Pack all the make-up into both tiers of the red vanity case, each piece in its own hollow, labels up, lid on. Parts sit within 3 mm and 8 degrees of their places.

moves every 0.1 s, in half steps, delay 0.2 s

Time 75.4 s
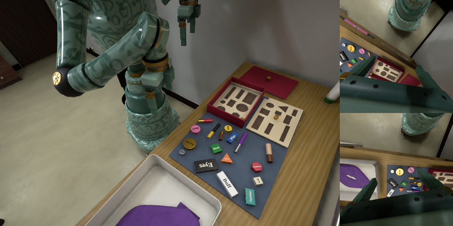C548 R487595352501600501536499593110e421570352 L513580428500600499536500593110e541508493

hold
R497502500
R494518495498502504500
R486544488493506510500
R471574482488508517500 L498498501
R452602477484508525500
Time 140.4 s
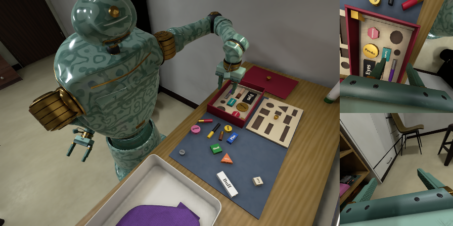C548 R342717365467528410407506536110e365637381 L552635399501600500421501562055e552584469

L420510413
L421510414500500500500
L421512414
L423518416
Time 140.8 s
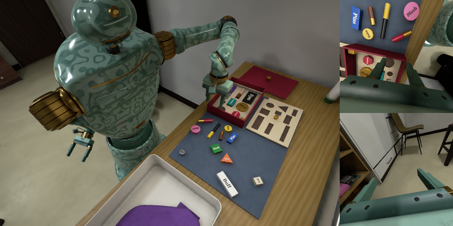C548 R342717365467528410407506536110e365637381 L538637384500600500421500562055e560584453

L430526422
L442532434
L463532458
L481526479
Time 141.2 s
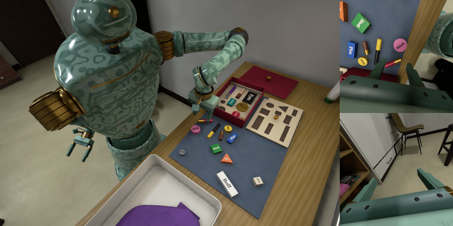C548 R342717365467528410407506536110e365637381 L522641367501600500421500562055e564587426

L495516494
hold
L500500500
hold
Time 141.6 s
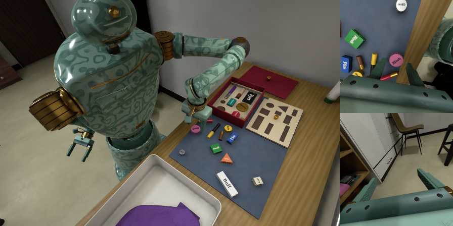C548 R342717365467528410407506536110e365637381 L517647361500600500421500562055e563591417

L500500500
L500508500
L498518501
L498524501
L500526500
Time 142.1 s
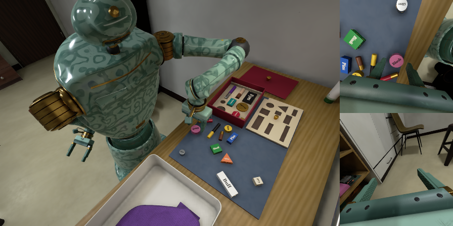C548 R342717365467528410407506536110e365637381 L517648361500600500421500562055e563591417

L500516500
hold
hold
L500500500500500500481
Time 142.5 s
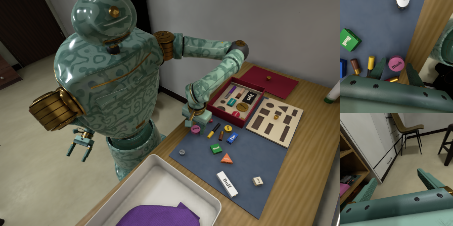C548 R342717365467528410407506536110e365637381 L517652361500600500421500562055e563594417

L500500500
hold
hold
L498500501500500500493
L498500501500500500504
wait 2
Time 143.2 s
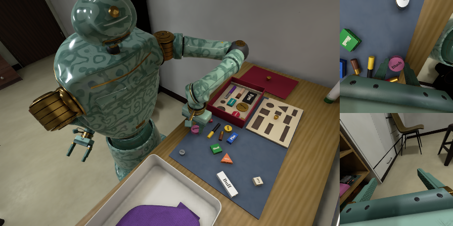C548 R342717365467528410407506536110e365637381 L517652361500600500421500562040e563594417

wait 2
L500484500
L505466504
L523446520
L543434540
L563440555
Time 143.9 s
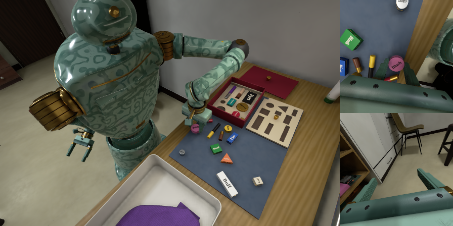C548 R342717365467528410407506536110e365637381 L517649361500600500421500562040e563592417

L573456565
L579470570
L581482572
L579498570
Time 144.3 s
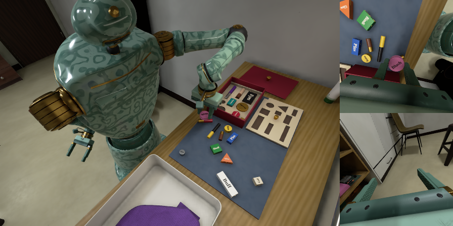C548 R342717365467528410407506535110e365637381 L531637374500600499421500562040e563583442

L576514565502502499500
L555538549
L532556528
L514554512
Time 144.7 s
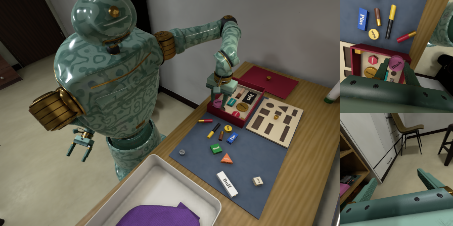C548 R342717365467528410407506536110e365637381 L547637387500600499422500562040e557584460

L504536505
L498516501
hold
hold
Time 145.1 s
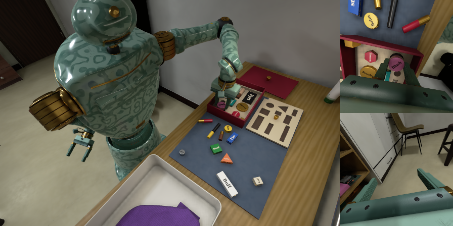C548 R342717365467528410407506536110e365637381 L550647390500600500422500563040e556587462

L500500500
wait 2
L500504500
L500510500
L500514500
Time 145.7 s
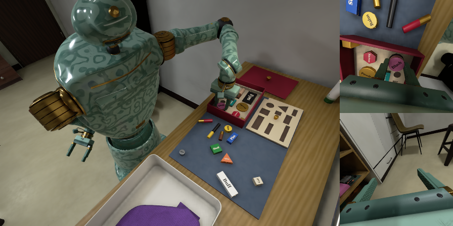C548 R342717365467528410407506536110e365637381 L550647390501600500422500563040e556587462

L499516498
L499514498
L498510501
hold
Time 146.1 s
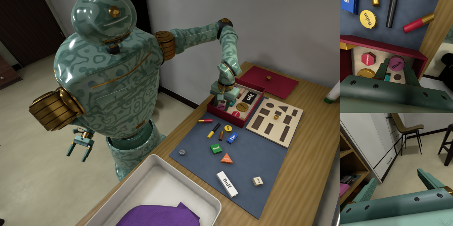C548 R342717365467528410407506536110e365637381 L550650389501600500422500562040e557588461

L500500500
hold
hold
L500500500500500500510
